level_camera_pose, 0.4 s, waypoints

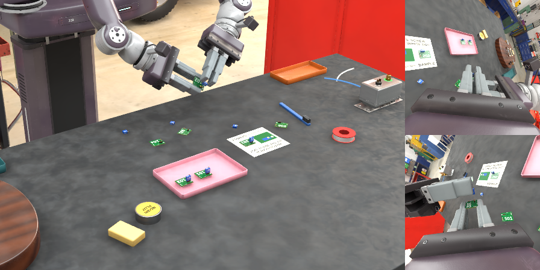R -4 611 1377, 84 53 11, -25 55 -80, 24. L 26 583 1353, -29 52 -81, -81 -58 -8, 9. Camera 1585, 1 48 88, 100 -2 0
R499653594584553511475555420024 L506646588471552419419442492009

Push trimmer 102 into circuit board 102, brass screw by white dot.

R499653594584554511475555420000 L506647590471552419419442492000
